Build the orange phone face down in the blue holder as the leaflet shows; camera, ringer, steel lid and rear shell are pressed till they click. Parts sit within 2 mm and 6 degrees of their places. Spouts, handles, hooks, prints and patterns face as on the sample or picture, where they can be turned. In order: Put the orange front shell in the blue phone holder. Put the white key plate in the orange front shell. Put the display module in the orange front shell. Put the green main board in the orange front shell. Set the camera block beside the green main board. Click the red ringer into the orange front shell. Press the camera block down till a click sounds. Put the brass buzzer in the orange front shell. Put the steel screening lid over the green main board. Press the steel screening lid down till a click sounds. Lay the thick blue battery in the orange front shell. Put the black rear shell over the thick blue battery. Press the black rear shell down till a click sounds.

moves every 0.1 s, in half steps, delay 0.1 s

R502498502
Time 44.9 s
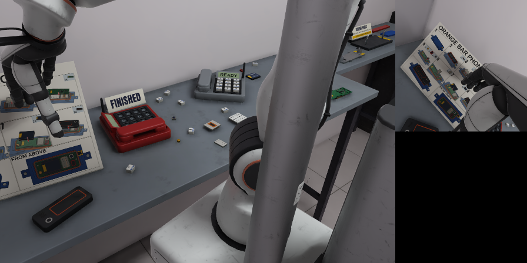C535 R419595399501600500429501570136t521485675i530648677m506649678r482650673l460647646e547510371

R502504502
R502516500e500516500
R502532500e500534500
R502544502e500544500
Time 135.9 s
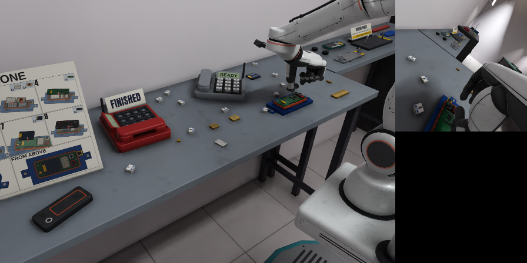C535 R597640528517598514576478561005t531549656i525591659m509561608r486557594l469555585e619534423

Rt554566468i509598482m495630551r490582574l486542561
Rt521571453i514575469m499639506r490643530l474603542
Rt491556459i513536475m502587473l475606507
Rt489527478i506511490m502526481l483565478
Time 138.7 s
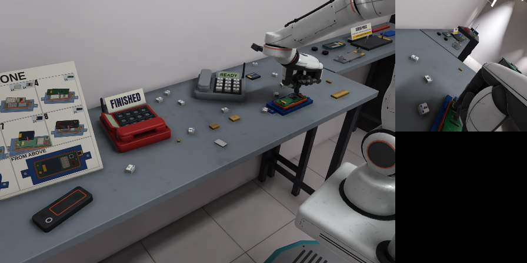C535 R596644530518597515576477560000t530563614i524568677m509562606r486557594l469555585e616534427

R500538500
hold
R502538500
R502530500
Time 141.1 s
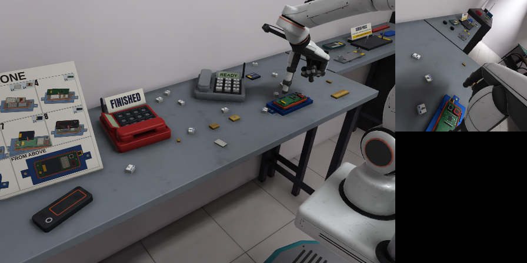C535 R596637530501600500578500562092t522491677i521646677m509562606r486557594l469556585e621534422

Rt500496499
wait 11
R500484498t500504501i500494502
R495472495500500502500
R472476480500498502500t500504501
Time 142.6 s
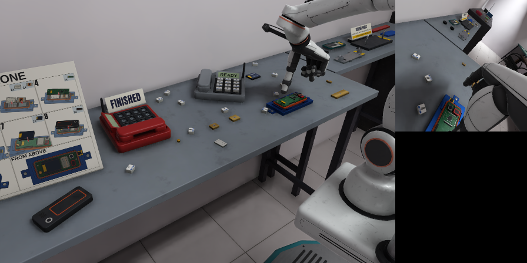C535 R596635530500600500578500562095t522487676i522645677m509562606r486557594l470555585e622534421

R447490462500496500500t500504501i500496501
R428502449500496500500t500507502i500493502m500500497r500501498l500500498
R417510443498494500500t500505500i500496500m500500499r500501500l501500500
R413514440498494500500t500508499i500493499m500500501r500500501l500500501
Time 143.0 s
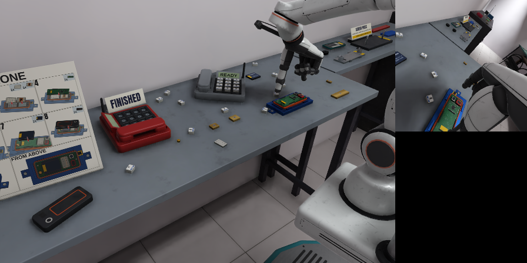C535 R584634521500600501577499564085t522493678i522638679m509562604r486557593l470555584e622534420

R415514440498494502500t500507499i500494499
R415514440498494502500t499509499m500500501
R413514440498494502500t499511500i499494499
R413514440496494503500t500511500i500491499
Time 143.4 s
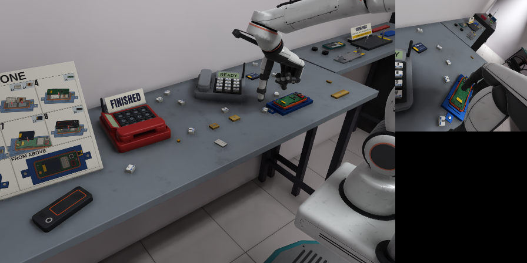C535 R564636508501600501574498567071t521504677i522630679m509562606r486557594l470555585e617534422

R415514440496494503500t500511500i500491499
R413514440496494503500t500510500i500489500
R413514440498494502500t500509496i500487493
R413514440498494502500t500509491i500488488
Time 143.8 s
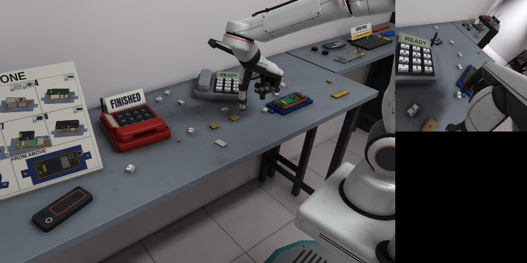C535 R548639497501600501571499570053t521516677i522619678m509562606r486557594l470555585e611535423

R415514440496494503500t501510483i502489481
R413514440496494503500t501506487i502490486
R413514442498494502500t501503491i502489492
R413514440498494502500t501507494i501490498
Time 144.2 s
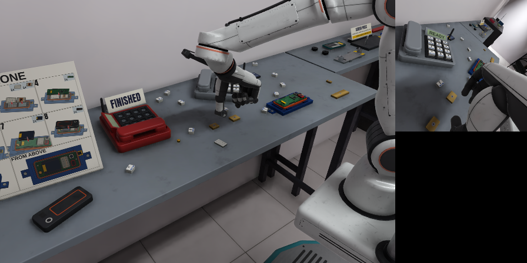C535 R526642482501600501568499573030t523529660i524599657m509562606r486557594l470555585e596539425

R413514440498492502500t502512495i501489499
R415512442498492502500i500495500
R415512442496494503500t501506499i501495500
R420514445496494503500t500505500i500496500
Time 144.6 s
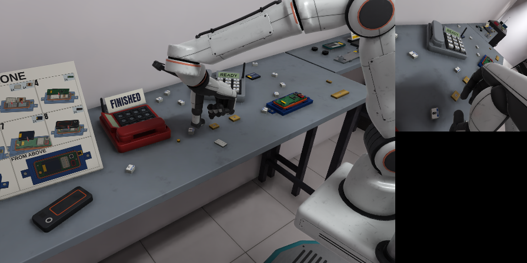C535 R507645469501600501565498576013t524541655i525589657m509562605r486557594l470555585e582545423

R426516450498494502500t499497500i500499500
R443520461t500500499i500496499m500500498r500500498l501500498
R463522474t500502500i500498500m500501500r499500500l501500500
R484514489498498502500t500506500m500500501
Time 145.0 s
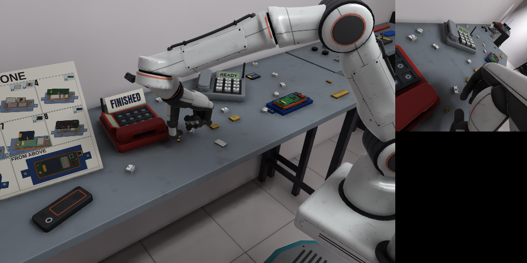C535 R492650459501600501563499578011t524541654i525586656m509561604r486557593l470555584e572551421

Rt500506500r500500501l500500501
Rt500501500i500498499m500501500r500500499l500500499
Rt500501500i500499499m500501500r500501500l501500500
Ri500498499l501500500
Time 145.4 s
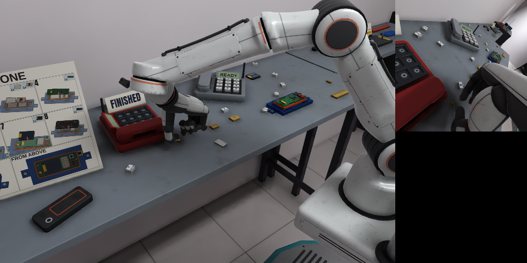C535 R491651458500600500562499578005t524547654i525585657m509562605r486557594l470555585e571551420

Rt501503499i501497499m500500498r500500498l500500498
R502498502t500501500i500499500m500500501r500499500l499500500
Ri500501501r500500501l500500501
R504496501
hold
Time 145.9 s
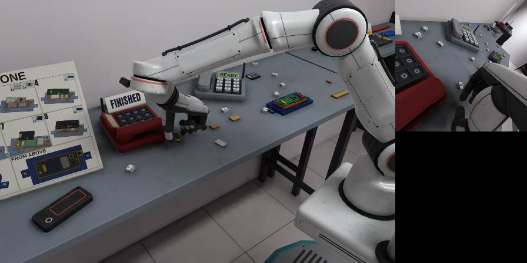C535 R491651458500600500562500578004t524548654i526585657m509562605r486557594l469555585e572551421

R502498502
hold
R500500502
R500502502
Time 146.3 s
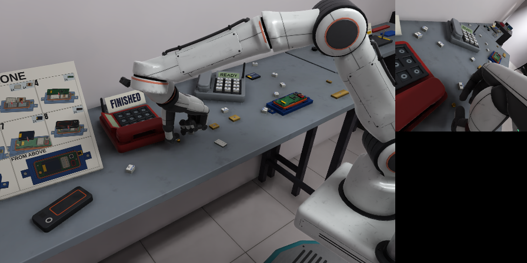C535 R491651458500600500562500578004t524548654i526585657m509562606r486557594l470555585e571551421

R499506504
R497506507500500502500
R497504507
R499504504
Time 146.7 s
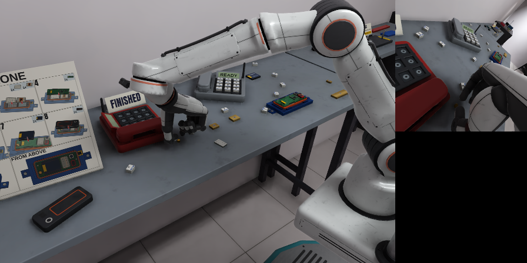C535 R490652459500600500562500578004t524548654i526585657m509562606r486557594l470555585e571552421

R497506505
R497506505
R498506502
R502506502
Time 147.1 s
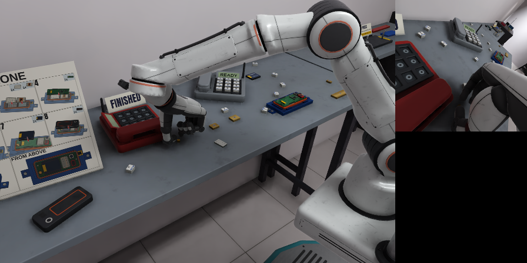C535 R489654460500600500562500578004t524548654i526585657m509562606r486557594l470555585e569553422

R504508499
R502508500
R502508500
R502508500
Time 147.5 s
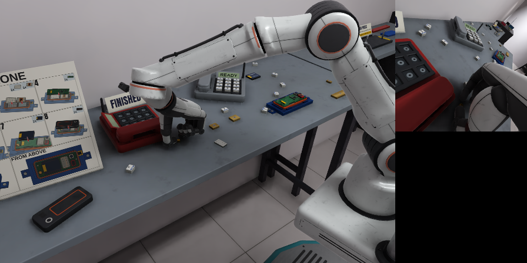C535 R489657460500600500562500578004t524548654i526585657m509562606r486557594l470555585e569554422

R502508500
R502496500
Ri499501501
R502498500
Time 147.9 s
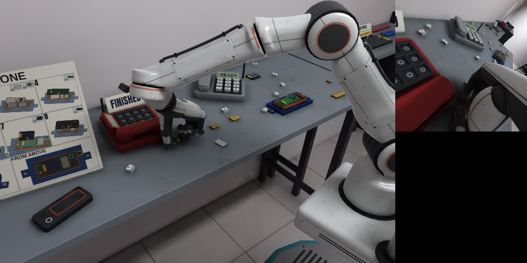C535 R489656460499600501562500578004t524548654i526585657m509562606r486557594l470555585e569554422

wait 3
R502496500
Rt500503500i500497500
R502496500t500505500i501495500
Ri501495500
Rt500503500i501495500
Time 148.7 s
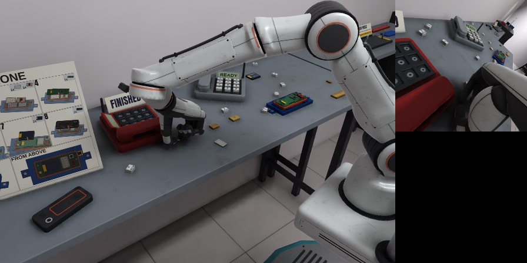C535 R489656460500600500562500578000t524552654i526582657m509562606r486557594l470555585e569554422

Rt500503500i500495500
Rt500503500i500495500
Rt500499500i500499499
Rt501502498i501496497m500500498r500500498l501500498
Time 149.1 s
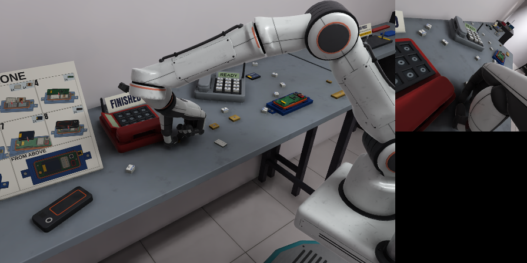C535 R489656460500600500562500578000t524553655i526578658m509562606r486557594l470555585e569553422

Rt501506496i501493495m500499495r500500496l501500496
Rt501509495i501492495r500500496
Rm500500495r500500496l501501496
Ri502491496m500500495r500500496l501501496
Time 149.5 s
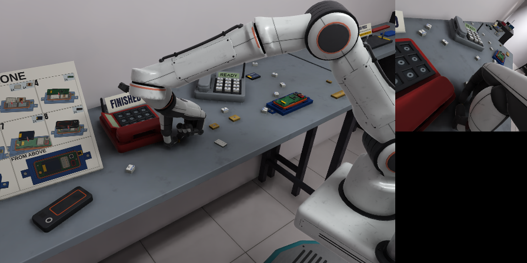C535 R489656460500600500562500578000t524553655i526578657m509561601r486557590l470556581e569553422

Rr500500496
Rt502510496m500500496r500501496l500501497
Rm500500496r500501496l500501497
R504494499
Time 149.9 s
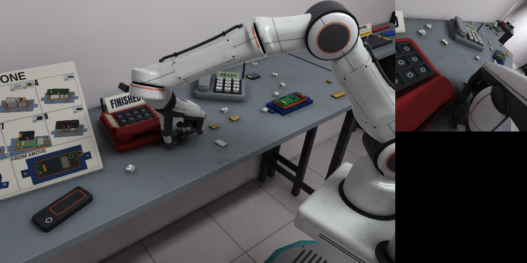C535 R489656460500600500562500578000t524553655i527578657m509562595r486557585l470557577e569553422

R504482501m500501496r499501496l500501497
R507472505500498500500
R529468515500490500500
R554472529500478500500m500502498r500502499l500501499
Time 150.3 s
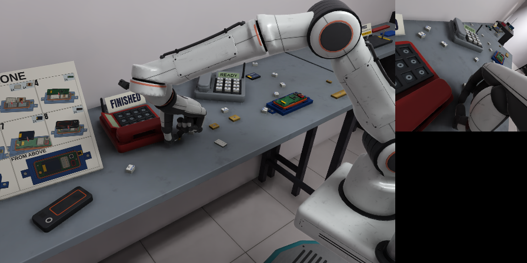C535 R489653461500600500561500579000t524553655i527578658m509562591r486558581l469558573e570552422

R576480542500470500500
R590488550500466500500
R594492553500462500500r499502499
R595492555502462500500
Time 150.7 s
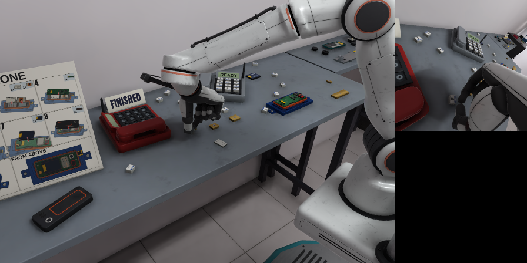C535 R507649470499600499540501592000t524553655i527578658m509564589r486560580l469559573e594539422

R594492553502464500500
R596492553502464500500
R597492554502462500500
R595494555504462497500
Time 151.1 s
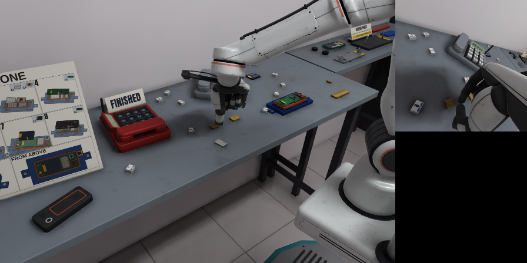C535 R524648481499600499515502599000t524553655i527578658m509564589r485561580l469560572e612534420

R592494553504464497500
R592492553502464500500
R588492550502466500500
R583494547504468499500
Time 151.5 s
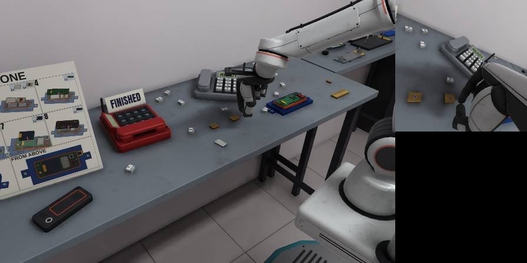C535 R544647492500600498486502599000t524553655i527578658m509564589r485561580l469560572e632534412

R572494540504474499500
R556494533502480500500
R547496528502482498500
R545496527502482498500
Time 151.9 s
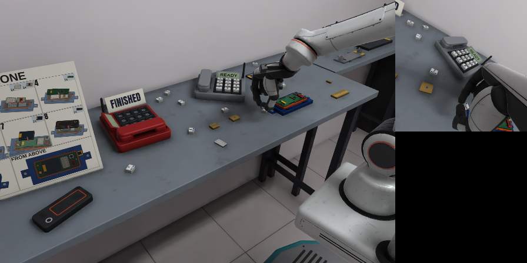C535 R561646501499600499464501593000t524553655i527578658m509564589r485561580l469560572e637536401

R545496525502484500500
R545496525502484500500
R545498525502484498500
R543498525500484498500
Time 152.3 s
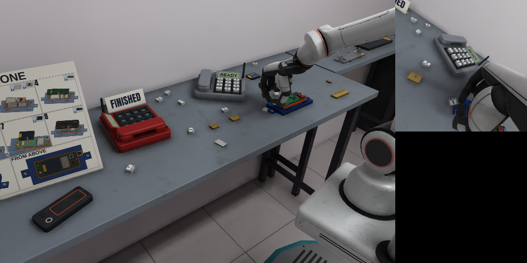C535 R570645507500600500452500588000t524553655i527578658m509564589r485561580l469560572e633536398

R541500523500484498500
R538506522502484500500
R532508519502486500500
R516504509
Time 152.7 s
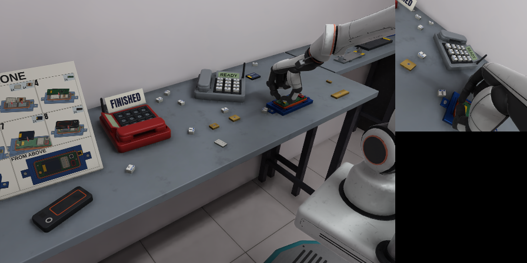C535 R578646511500600500443500582000t524553655i527578658m509564589r485561580l469560572e630535399

hold
hold
hold
hold
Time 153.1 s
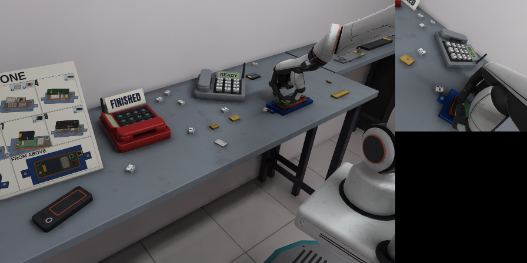C535 R580646513500600500440500580000t524553655i527578658m509564589r485561580l469560572e629535400

hold
R500502498
hold
R500500500
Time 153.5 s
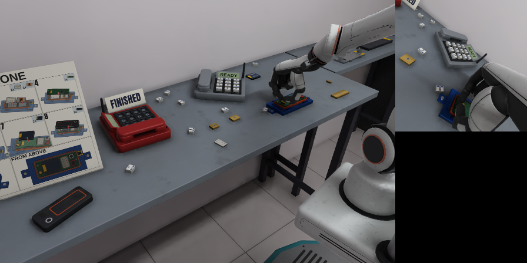C535 R580646512500600500440500580000t524553655i527578658m509564589r485561580l469560572e629535400

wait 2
R499504496
R497510494
R497512496
R500512498
